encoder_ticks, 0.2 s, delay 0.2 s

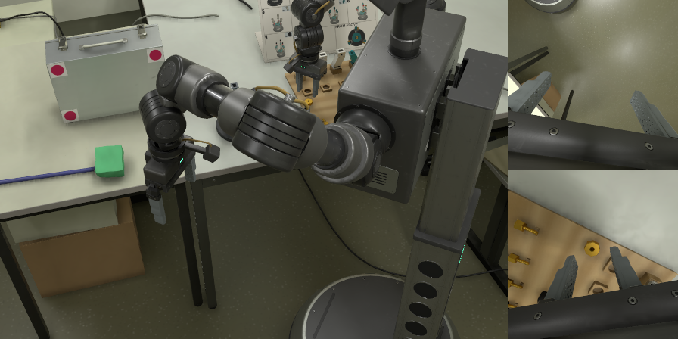R joints 86 57 -123 104 -55 -10 -127, 423 -424 71, -1 1 -100, 99 -15 -1, 46. L joints -3 135 12 122 -67 41 137, 358 454 484, 0 0 -100, 0 100 0, 110. Torso joints 772. Base. Camera -198 1213 1494, 31 -63 -71, -91 -42 -3
3022,2696,649,3233,1425,1932,603,46,2011,3587,2189,3436,1285,2511,3608,110,772,0,0,2048

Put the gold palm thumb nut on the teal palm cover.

2998,2700,644,3220,1450,1920,581,46,2011,3587,2189,3436,1285,2511,3609,110,772,0,0,2048
